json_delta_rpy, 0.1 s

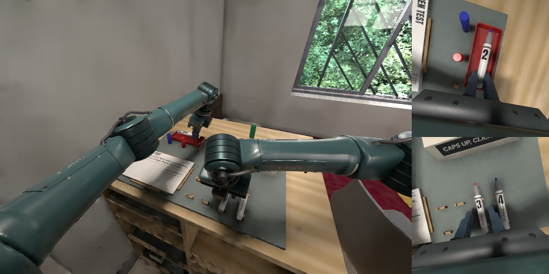R 405 26 49, 36 -6 -93, -18 -98 -1, 35. L 668 191 50, 12 28 -95, 98 -21 6, 14. Base. Camera 116 19 422, 81 18 -55, 22 -98 0

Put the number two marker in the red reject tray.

{"right": {"position": {"x": 3.0, "y": -0.8, "z": -7.3}}, "left": {"position": {"x": 0.3, "y": -0.4, "z": -5.6}, "grip": 0.00}}
